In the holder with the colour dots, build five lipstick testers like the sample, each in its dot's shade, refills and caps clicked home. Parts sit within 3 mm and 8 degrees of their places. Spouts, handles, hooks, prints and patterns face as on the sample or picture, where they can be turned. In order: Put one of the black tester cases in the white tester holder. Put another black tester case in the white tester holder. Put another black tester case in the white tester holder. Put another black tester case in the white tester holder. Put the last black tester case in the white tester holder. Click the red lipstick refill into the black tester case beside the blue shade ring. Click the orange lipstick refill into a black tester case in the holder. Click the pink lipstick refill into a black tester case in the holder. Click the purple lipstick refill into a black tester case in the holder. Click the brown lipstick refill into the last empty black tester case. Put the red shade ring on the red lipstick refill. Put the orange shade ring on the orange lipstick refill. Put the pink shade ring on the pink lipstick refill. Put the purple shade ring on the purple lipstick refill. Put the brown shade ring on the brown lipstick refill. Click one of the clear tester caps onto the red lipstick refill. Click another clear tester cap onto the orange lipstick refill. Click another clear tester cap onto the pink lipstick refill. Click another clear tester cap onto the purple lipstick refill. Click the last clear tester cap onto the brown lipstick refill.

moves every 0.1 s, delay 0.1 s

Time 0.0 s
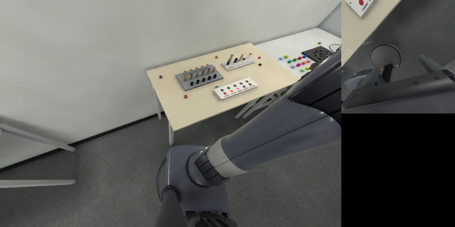C559 R624601322500600500600500497110e556522277

hold
B501498501
B503493503
B506486507
B509479510
B512472513
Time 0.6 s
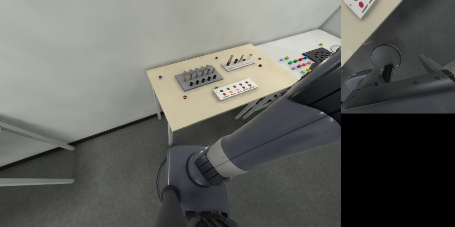C559 R624601322500600500600500497110e555522276

B515466516
B518460519
B521454522
B523450524
B524446527
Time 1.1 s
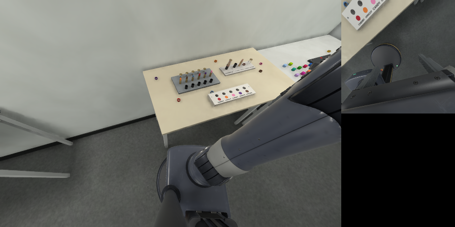C559 R624601322500600500600500497110e556522277

B526442528
B527440529
B529437530
B530435531
B530436531
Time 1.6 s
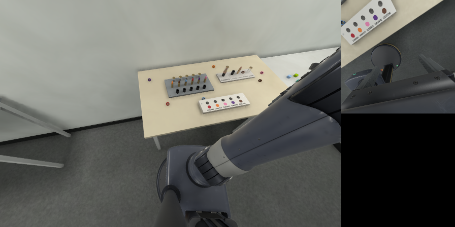C559 R624601322500600500600500497110e556522277

B529436532
B529436531
B528438530
B527441529
B526444527
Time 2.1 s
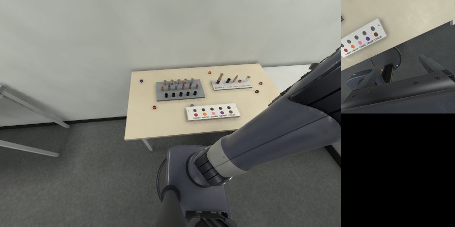C559 R624601322499600500600501497110e556522277

B524448525
B522452523
B518458520
B516463518
B514469515
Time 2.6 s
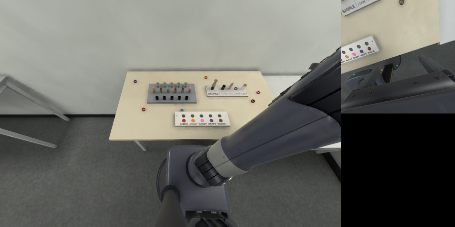C559 R624602322499600500600501497110e556522277

B511476512
B507483508
B504490505
hold
hold
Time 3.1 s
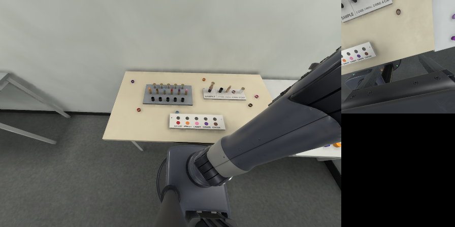C559 R624602322499600500600501497110e556522277

hold
hold
R499500500500500500460
R494501502500500500460
R487502504500500499460
R475505508
